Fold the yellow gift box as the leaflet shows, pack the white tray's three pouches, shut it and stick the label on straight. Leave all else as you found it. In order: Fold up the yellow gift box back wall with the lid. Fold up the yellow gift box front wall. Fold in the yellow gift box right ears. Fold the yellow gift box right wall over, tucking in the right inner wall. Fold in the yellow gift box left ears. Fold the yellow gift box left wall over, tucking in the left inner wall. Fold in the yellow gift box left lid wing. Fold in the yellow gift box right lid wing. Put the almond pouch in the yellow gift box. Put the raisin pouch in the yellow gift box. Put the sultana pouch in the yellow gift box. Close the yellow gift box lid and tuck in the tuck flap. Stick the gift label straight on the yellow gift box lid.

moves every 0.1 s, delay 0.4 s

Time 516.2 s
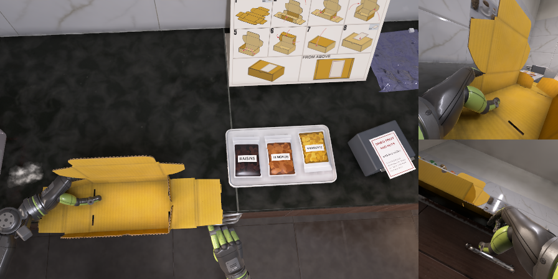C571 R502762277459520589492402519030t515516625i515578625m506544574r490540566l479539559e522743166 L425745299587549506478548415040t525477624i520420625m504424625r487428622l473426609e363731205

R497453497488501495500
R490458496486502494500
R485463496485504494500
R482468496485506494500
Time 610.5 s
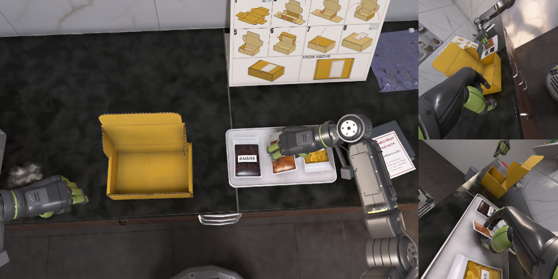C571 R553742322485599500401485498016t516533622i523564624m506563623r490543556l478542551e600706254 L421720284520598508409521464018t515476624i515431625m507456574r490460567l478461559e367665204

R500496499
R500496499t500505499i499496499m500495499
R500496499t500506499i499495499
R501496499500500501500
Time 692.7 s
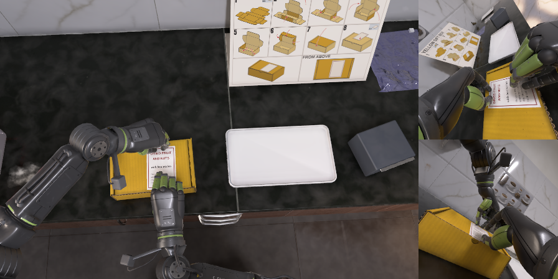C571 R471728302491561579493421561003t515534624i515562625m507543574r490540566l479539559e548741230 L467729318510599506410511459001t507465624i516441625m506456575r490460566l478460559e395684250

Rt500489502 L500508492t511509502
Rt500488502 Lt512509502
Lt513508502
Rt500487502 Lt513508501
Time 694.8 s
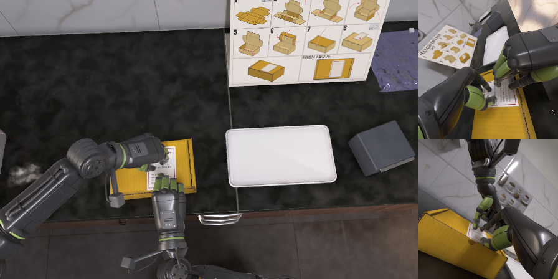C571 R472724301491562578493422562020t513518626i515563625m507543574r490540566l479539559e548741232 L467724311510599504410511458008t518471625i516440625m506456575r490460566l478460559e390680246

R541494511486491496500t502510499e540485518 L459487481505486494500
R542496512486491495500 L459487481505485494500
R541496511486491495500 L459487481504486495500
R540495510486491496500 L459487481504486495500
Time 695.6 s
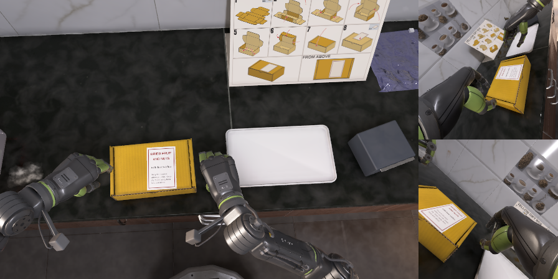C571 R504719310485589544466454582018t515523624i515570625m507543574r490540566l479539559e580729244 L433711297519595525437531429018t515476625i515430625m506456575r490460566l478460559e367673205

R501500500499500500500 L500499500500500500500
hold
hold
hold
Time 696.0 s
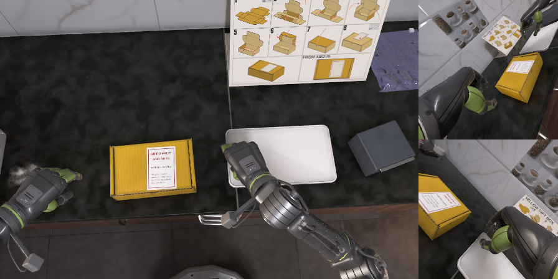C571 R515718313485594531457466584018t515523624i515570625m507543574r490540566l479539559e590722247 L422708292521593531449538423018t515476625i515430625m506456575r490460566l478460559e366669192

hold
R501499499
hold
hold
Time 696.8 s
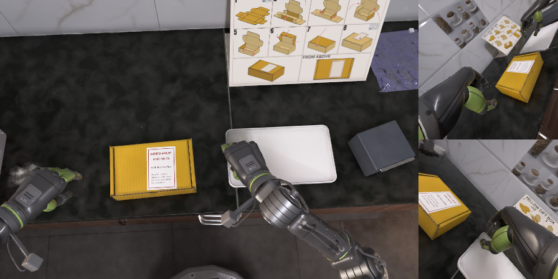C571 R514718313485594530458466584018t515523624i515570625m507543574r490540566l479539559e589722247 L422708292521593531449537423018t515476625i515430625m506456575r490460566l478460559e366669192

hold
hold
hold
hold
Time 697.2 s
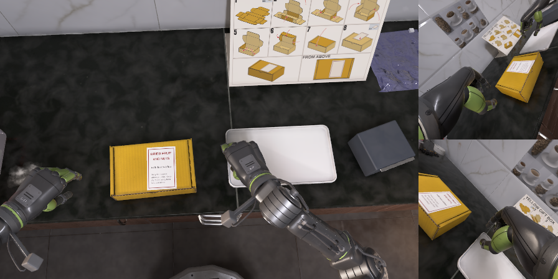C571 R514718313485594530458466584018t515523624i515570625m507543574r490540566l479539559e589722247 L422708292521593531449538423018t515476625i515430625m506456575r490460566l478460559e366669192

done
